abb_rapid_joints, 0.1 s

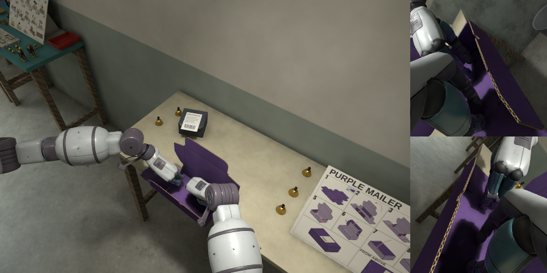R joints 53 33 -51 102 60 -59 -41, 651 -4 825, 25 2 -97, 10 99 5, 20, tips 21 30 153, 22 86 155, 9 55 92. L joints 47 47 -47 105 74 -47 -61, 647 134 822, 39 -8 -91, -4 99 -11, 0, tips 19 -48 151, 23 -81 155, 9 -53 89. Torso joints 514. Base. Camera 224 -346 1809, 52 41 -75, 64 -76 3
T_ROB_R: MoveAbsJ [53.0,32.5,-51.4,101.9,60.4,-59.3,-41.5], vmax, fine, tool0;
T_ROB_R: g_MoveTo 20.2;
T_ROB_R: Set_thumb [20.9,29.8,152.7];
T_ROB_R: Set_index [22.3,86.1,154.9];
T_ROB_R: Set_middle [8.6,54.6,91.5];
T_ROB_L: MoveAbsJ [46.9,47.4,-47.3,105.3,73.7,-46.7,-60.6], vmax, fine, tool0;
T_ROB_L: g_MoveTo 0.0;
T_ROB_L: Set_thumb [18.5,-48.0,151.1];
T_ROB_L: Set_index [23.1,-81.1,155.4];
T_ROB_L: Set_middle [9.0,-53.5,88.7];
Set_torso [514.4];
Set_base [0.0,0.0,0.0];

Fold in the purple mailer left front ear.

T_ROB_R: MoveAbsJ [52.4,32.0,-51.7,100.0,59.9,-57.9,-42.4], vmax, fine, tool0;
T_ROB_R: Set_thumb [21.1,28.9,153.2];
T_ROB_R: Set_index [22.2,85.6,154.9];
T_ROB_R: Set_middle [8.6,54.6,93.1];
T_ROB_L: MoveAbsJ [47.1,46.8,-47.6,103.9,74.2,-47.1,-61.3], vmax, fine, tool0;
T_ROB_L: g_MoveTo 4.2;
T_ROB_L: Set_thumb [21.2,-42.1,153.2];
T_ROB_L: Set_index [23.3,-78.2,154.7];
T_ROB_L: Set_middle [8.8,-54.0,90.9];
Set_torso [513.5];
Set_base [-0.1,-0.1,0.0];
